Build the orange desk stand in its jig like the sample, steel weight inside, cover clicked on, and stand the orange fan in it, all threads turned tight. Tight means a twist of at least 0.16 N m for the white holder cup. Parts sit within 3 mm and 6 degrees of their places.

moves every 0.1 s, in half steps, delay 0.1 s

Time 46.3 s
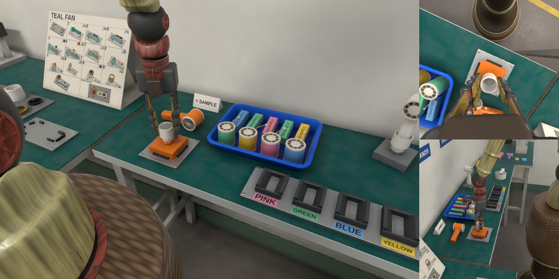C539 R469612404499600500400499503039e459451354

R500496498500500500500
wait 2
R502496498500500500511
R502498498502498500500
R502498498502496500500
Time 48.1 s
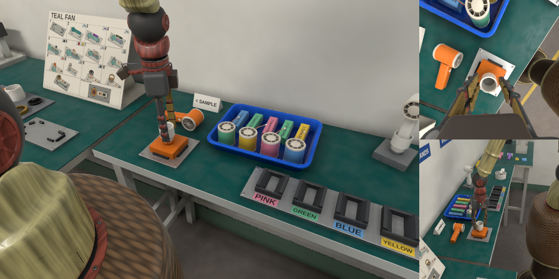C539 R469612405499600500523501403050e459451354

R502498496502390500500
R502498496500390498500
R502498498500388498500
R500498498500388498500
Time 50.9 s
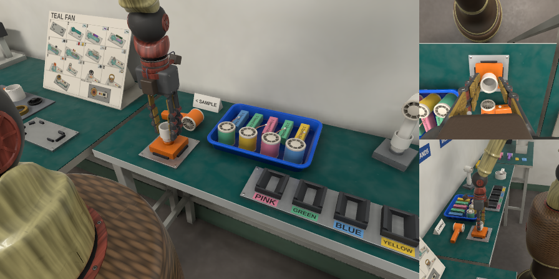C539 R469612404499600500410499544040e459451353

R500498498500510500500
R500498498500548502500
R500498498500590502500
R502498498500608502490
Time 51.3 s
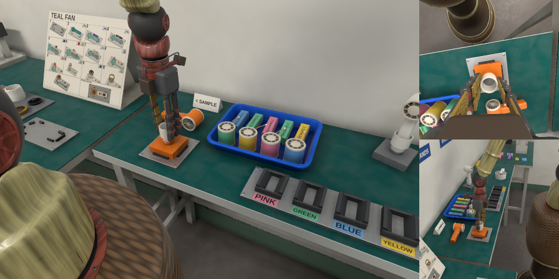C539 R469612405499600500431499572039e459451353

R502498496500610502500
R502498496500612502500
R500498496500612502500
R500498498500612502500
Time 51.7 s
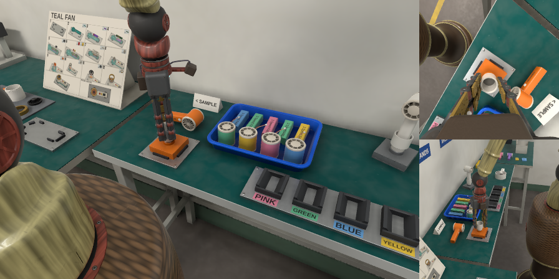C539 R469612405499600501497499600039e459451353

R500498498500612502500
R500498496500612502500
R500498496500610502500
R500498496500610502500
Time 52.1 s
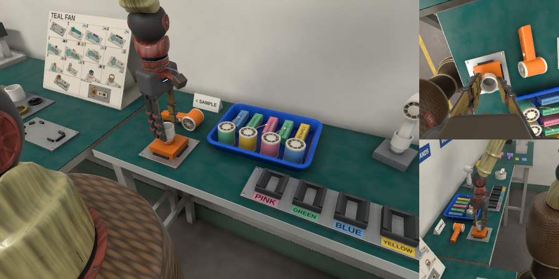C539 R469612405500600501578500562039e459451353

R500498496500612502500
R500498496500612502500
R500498496500612502500
R500498496500612502500
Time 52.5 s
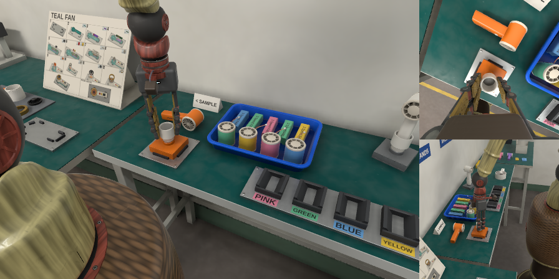C539 R469612405500600500599500483039e459451353

R500498496500612504500
R500498496502612504500
R500498496502612502500
R500498496500612502500
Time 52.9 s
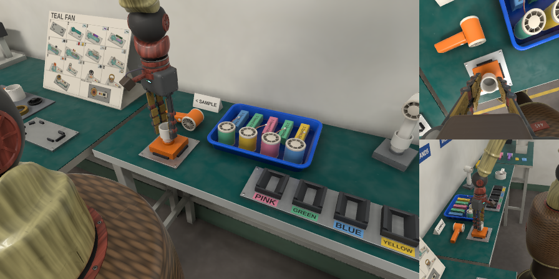C539 R469612405500600501554500416039e459451353

R500500498500612502500
R500498498502612502500
R500498498502610502500
R500498498502610502500
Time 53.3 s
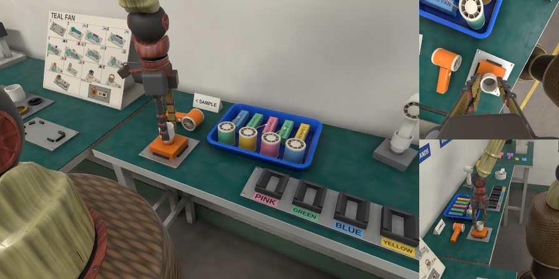C539 R469612404500600500474500404039e459451354

R500498498502612502500
R500498498502612502500
R500498498502612502500
R500498498502612500500
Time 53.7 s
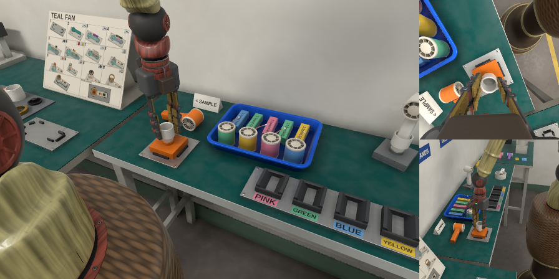C539 R469613404499600500411499455039e459451354

R500498498500604500500
R500498498500564500500
R502498498502522500500
hold
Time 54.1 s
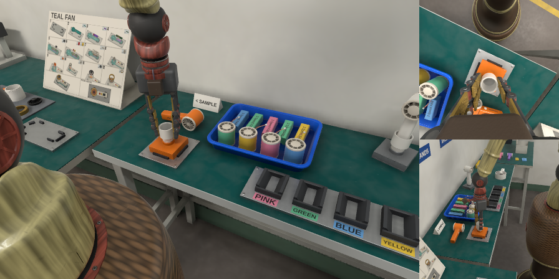C539 R469613404499600501400499503039e459451354

R502498498500500500500
hold
hold
R500498498500498500511
hold
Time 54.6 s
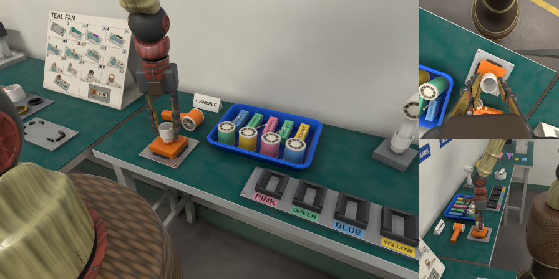C539 R469613404499600500400499503039e459451354

R500498498500498500500
R500498498500490500500
R500496496502452500500
R502496496502410500500
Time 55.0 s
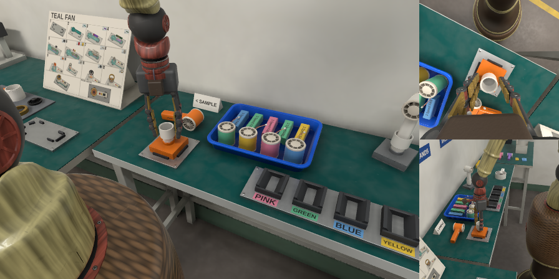C539 R469613405499600501401499487050e459451354

R502496496500392498500
R502498498500388498500
R500498500500388500500
R500496498500388500500
